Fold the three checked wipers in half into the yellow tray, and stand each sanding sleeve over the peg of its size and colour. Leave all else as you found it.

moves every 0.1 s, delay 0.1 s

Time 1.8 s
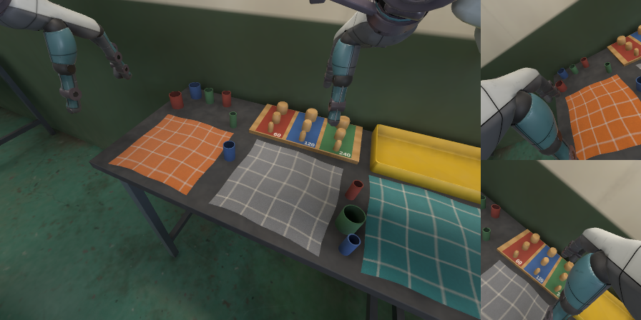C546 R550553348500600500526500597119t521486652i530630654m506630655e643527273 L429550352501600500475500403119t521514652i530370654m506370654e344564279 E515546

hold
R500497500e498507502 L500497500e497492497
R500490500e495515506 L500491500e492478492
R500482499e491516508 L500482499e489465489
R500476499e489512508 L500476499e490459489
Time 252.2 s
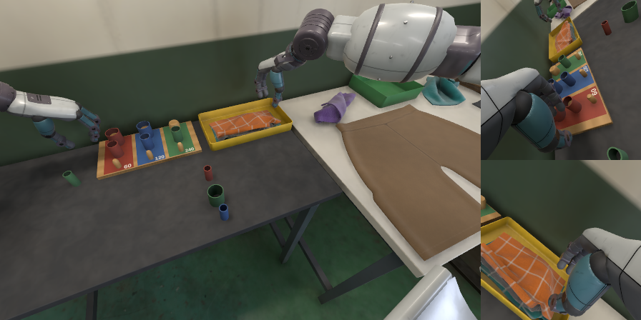C548 R526599413500600500447500585052t521522653i530594654m506594654e639538332 L383602358493599510420501440039t521471653i529411654m506412654e356553228 E468549

L484506461493492495500t500497500i500502500m500502500e489500467
L487508467494493496500t500501500i501500500m500501500e491500470
L491510477496495497500t500501500i500501500
L495512486497497497500
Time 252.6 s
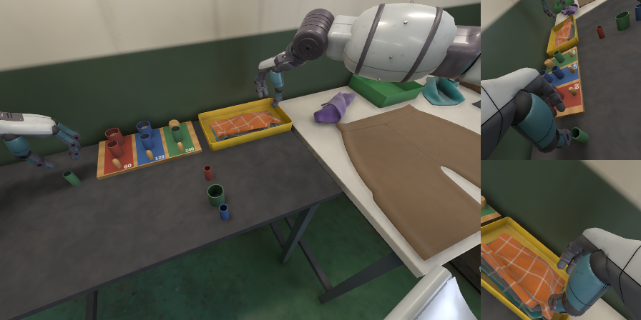C548 R526598413500600500447500585052t521522653i530594654m506594654e639538332 L378605343498600502427500432038t521471653i530412654m506413654e352553215 E468549

L498509493
hold
hold
hold
L500504500
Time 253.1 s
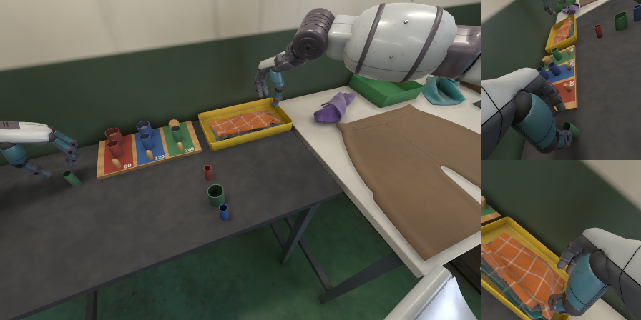C548 R526598413500600500447500585052t521522653i530594654m506594654e639538332 L377607341500600500428500431038t521471653i529413654m506413655e352554213 E468549

L500508501
L500514501
L499517501
L500518500
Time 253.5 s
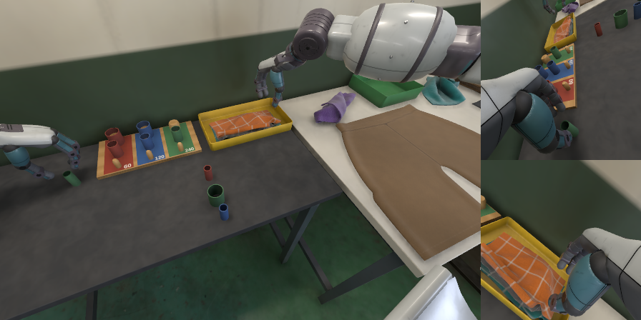C548 R526598413500600500447500585052t521522653i530594654m506594654e639538332 L377611341500600500428500431038t521471653i529413654m506413655e353556214 E468549

L500517500
L500514500
L500509500
L500504500
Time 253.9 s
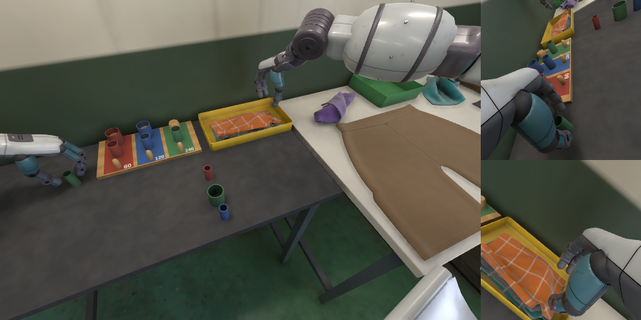C548 R526598413500600500447500585052t521522653i530594654m506594654e639538332 L377618342500600500428500431038t521471653i529413654m506413655e353559214 E468549

hold
hold
Lt500499500i500501500m500502500
Lt500496500i500504500m500505500
hold
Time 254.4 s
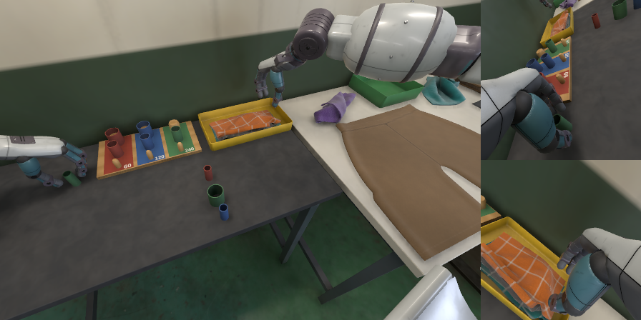C548 R526598413500600500447500585052t521522653i530594654m506594654e639538332 L377619342500600500428500431036t521470653i529414654m506415655e353559214 E468549

Lt500496500i500504500m500505500
Lt500497500i500504500m500505500
Lt500497500i500504500m500505500
Lt500497500i500504500m500505500
